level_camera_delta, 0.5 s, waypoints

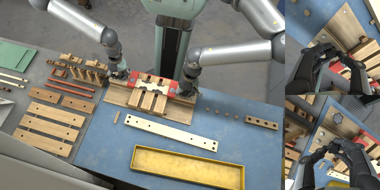R -148 974 596, 0 100 1, 95 -1 32, 27, tips 0 -21 144, 23 11 144, 0 24 147, -23 12 144. L 184 972 491, 0 100 -1, -91 0 -41, 28, tips 0 20 144, 23 -11 144, 0 -25 147, -23 -13 144. Base. Camera 1064, -3 90 44, 100 3 0

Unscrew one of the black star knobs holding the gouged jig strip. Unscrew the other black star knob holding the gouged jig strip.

R503499501499367499485t500516494i500500500m500484496r500500500 L501500503500369501485t500484494i500500500m500518495r500501500 B500500500
